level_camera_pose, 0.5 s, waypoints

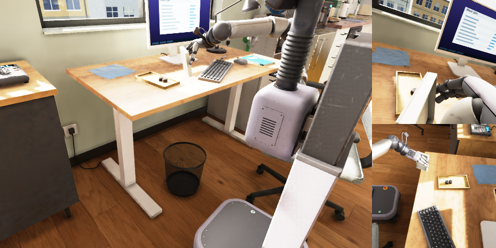R 21 269 1037, -53 85 -1, -21 -11 97, 76, tips 7 -9 101, 18 82 105, 3 78 107, -12 102 97. Camera 1190, 3 50 86, 100 -6 0
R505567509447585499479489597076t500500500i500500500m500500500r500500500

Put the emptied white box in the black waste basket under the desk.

R509584465471594516505485599062t500509501i499492501m500493500
